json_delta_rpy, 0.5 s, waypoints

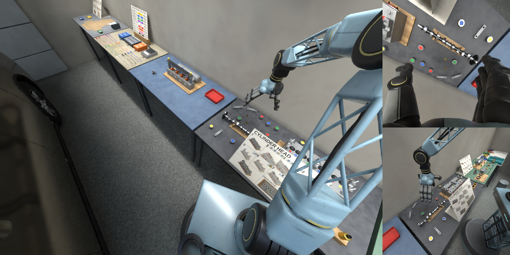R 733 34 323, 0 0 -100, 0 100 0, 152, tips 0 -92 176, 30 90 178, 0 90 178, -30 90 178. Base. Camera 8 228 938, 54 20 -82, 35 -94 0

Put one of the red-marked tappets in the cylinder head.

{"arm": {"position": {"x": -0.7, "y": 1.9, "z": 0.0}, "rotation": {"roll": -0.1, "pitch": -0.1, "yaw": 0.0}, "index": {"index_x": 0.0, "index_y": -0.1, "index_z": 0.0}, "middle": {"middle_x": 0.0, "middle_y": -0.1, "middle_z": 0.0}, "ring": {"ring_x": 0.0, "ring_y": -0.1, "ring_z": 0.0}}, "base": {"forward": 27.8, "left": -1.6, "turn_left": -6.7}}
